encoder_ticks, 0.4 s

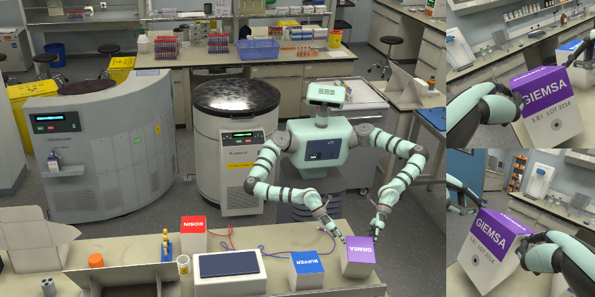R joints 58 49 -50 103 65 -65 88, 561 -82 152, 5 46 -89, 99 5 9, 0, tips 27 65 79, 23 95 102, 4 34 53. L joints 89 53 -92 95 69 -32 89, 578 59 152, -1 -47 -88, -98 17 -8, 0, tips 28 -65 79, 10 -100 95, 5 -34 54. Torso joints 285. Base. Camera 1904 -751 1427, -86 11 -50, 13 99 -1
2713,2607,1479,3222,2789,1313,3044,0,27,65,79,23,95,102,4,34,53,3062,2656,1004,3129,2836,1688,3058,0,28,-65,79,10,-100,95,5,-34,54,285,0,0,2048

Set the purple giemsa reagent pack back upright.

2718,2600,1476,3218,2798,1320,3028,0,28,65,79,35,112,89,4,34,53,3071,2652,995,3133,2858,1710,3009,0,28,-65,80,36,-78,103,5,-33,54,285,0,0,2048
